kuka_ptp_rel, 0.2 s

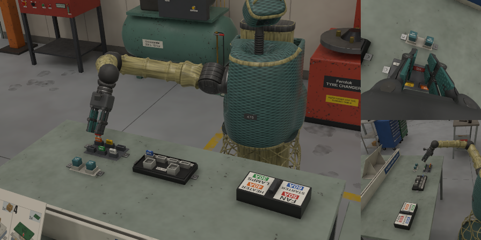R joints 150 84 49 117 82 76 39, 675 -531 127, 58 -6 -81, -11 -99 0, 28. Torso joints 427. Base. Camera 2070 420 1049, -81 -34 -48, -35 93 -5

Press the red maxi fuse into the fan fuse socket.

PTP_REL {A1 -2.01, A2 -3.74, A3 1.37, A4 2.32, A5 0.27, A6 -0.86, A7 5.76}
GRIP(0.0)
